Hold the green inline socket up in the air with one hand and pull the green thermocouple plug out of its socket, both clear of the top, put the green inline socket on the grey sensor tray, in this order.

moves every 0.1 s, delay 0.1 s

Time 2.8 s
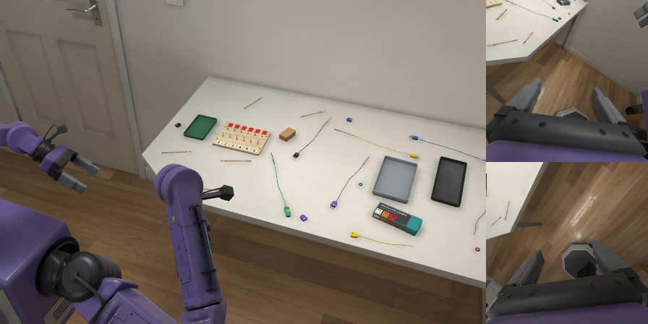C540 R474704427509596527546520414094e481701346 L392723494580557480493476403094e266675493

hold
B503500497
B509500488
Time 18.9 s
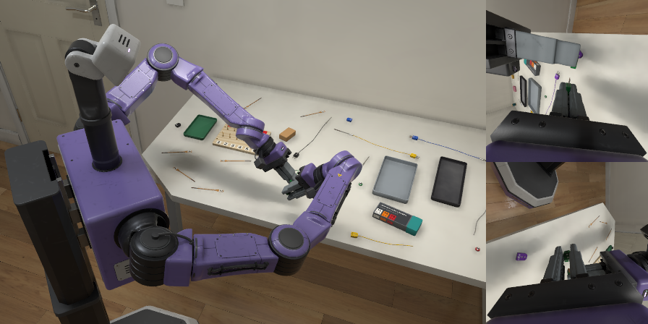C540 R532744502435571528435429528015e524704416 L541745516564571472435570528007e439669568

hold
hold
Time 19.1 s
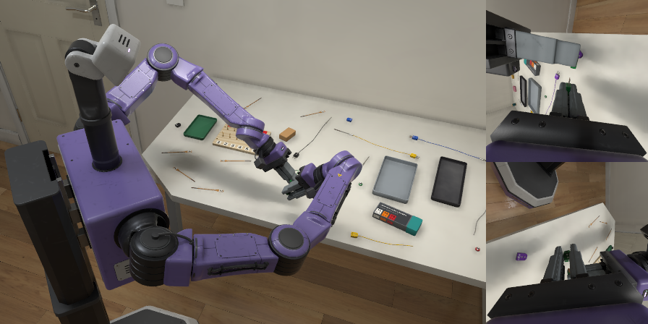C540 R532744502435571528435429528015e524704416 L541745516564571472435570528007e439669568

hold
hold
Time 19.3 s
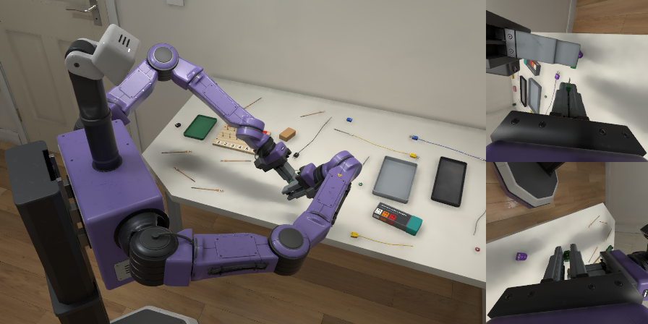C540 R532744502435571528435429528015e524704416 L541745516564571472435570528007e439669568

R499500493 L500502499501500503500
R498500486499501499500 L499504497503499506500
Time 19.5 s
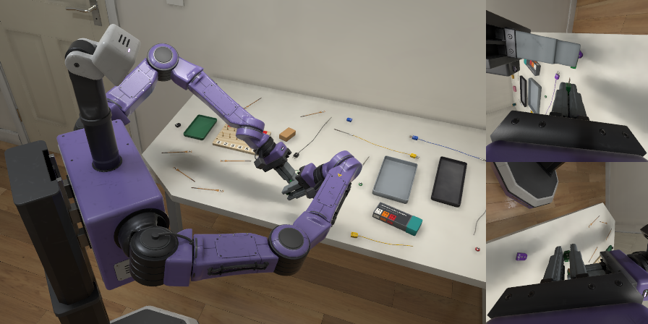C540 R532744502435571528435429528015e524704416 L541746516564572472434570528007e440669568

R502500475498503498500 L498506495504499511500
R508501466497504496500 L497507493505498514500
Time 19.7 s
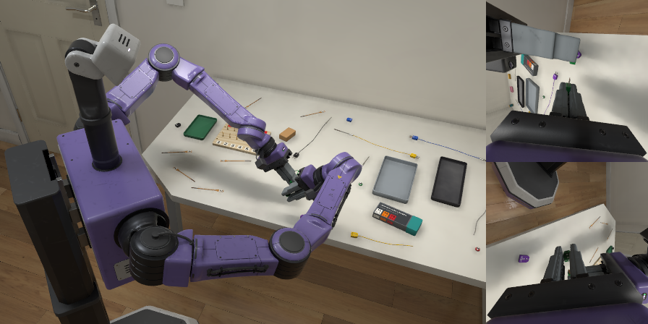C540 R532744498436572528435430529015e524705411 L541747516560576474430565529007e441668566

R517502460495506495500 L496508493506498517500
R524502457493508493500 L496509493506498518500
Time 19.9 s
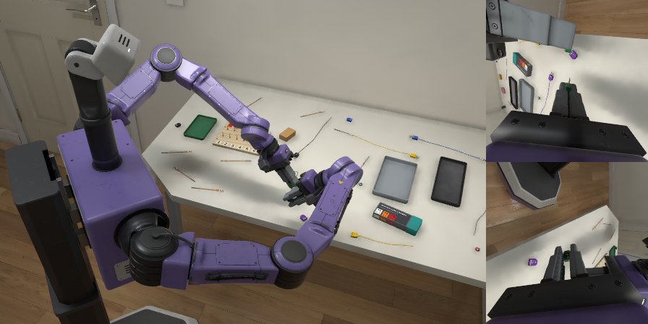C540 R534744493438573528434432532015e525704407 L540748515555580476426560530007e443668565

R528502456492509492500 L496508493506498518500
R528502455492509492500 L496508493506498517500
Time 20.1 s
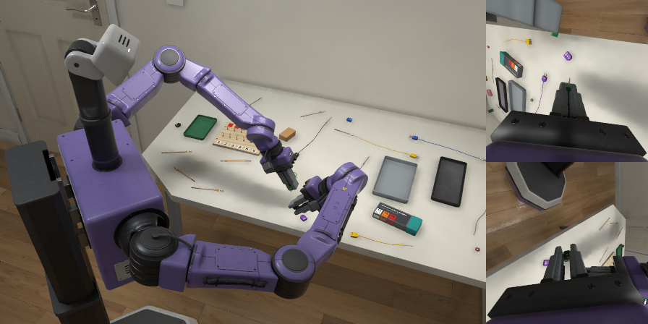C540 R539745484444578528433438540015e525702397 L539750513544588481418548531007e447667560

R528502455492509492500 L495508493507498517500
R528501455492509492500 L495508493507498517500
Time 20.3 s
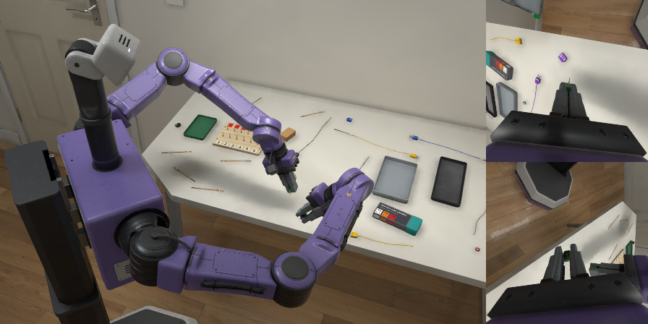C540 R543745478448581528432442545015e524702394 L539751512537592484414540532007e449667558

R529502455492509492500 L495507493507498517500
R529502455492509492500e494494473 L495507493506498517500
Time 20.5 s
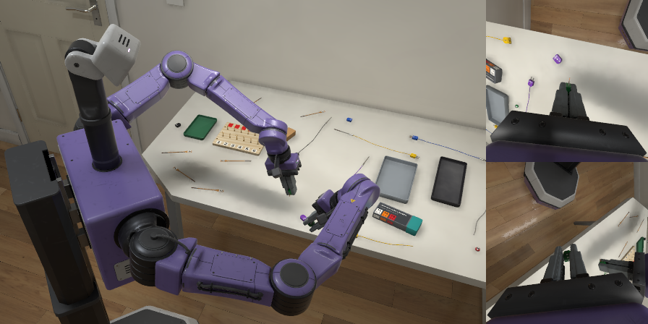C540 R549746468455586526432449553015e523699386 L538752511525596490409527533007e454667551

R528502455492509492500 L495507493506498517500
R528502455492510491500 L495509493506498517500
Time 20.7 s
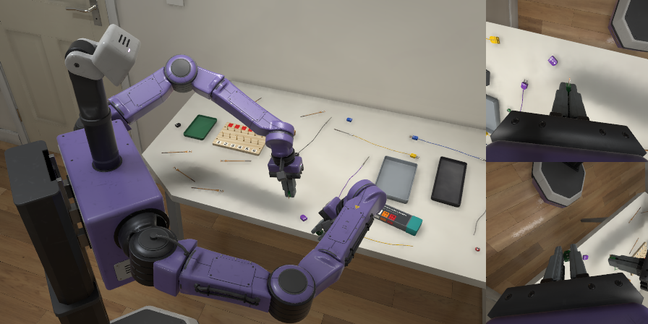C540 R554746460461589524433454559015e522698381 L537754510515599494407516532007e458668546

R528501455492510491500 L496515493505499514500
R529501454492510491500 L497523495504499511500
